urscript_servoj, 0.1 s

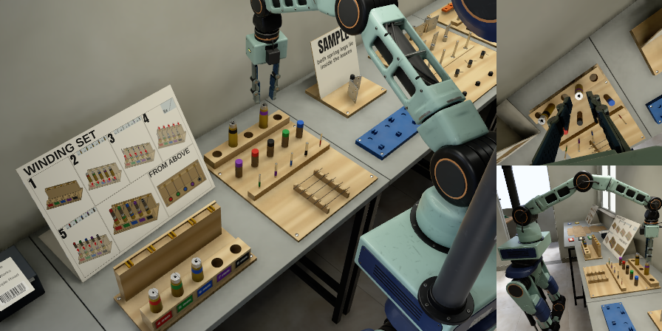R joints 5 62 5 55 -6 63 10, 691 -30 143, 0 0 -100, -17 -99 0, 36. Torso joints 427. Base. Camera -303 677 1049, 60 -39 -70, -54 -84 1
servoj([0.0866, 1.0842, 0.0932, 0.9645, -0.0972, 1.0939, 0.1720])
rq_move(188)
set_torso([0.427])
set_base([0.000, 0.000, 0.0000])

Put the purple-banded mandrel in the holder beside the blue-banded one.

servoj([0.0840, 1.1025, 0.0914, 0.9602, -0.0976, 1.0796, 0.1747])
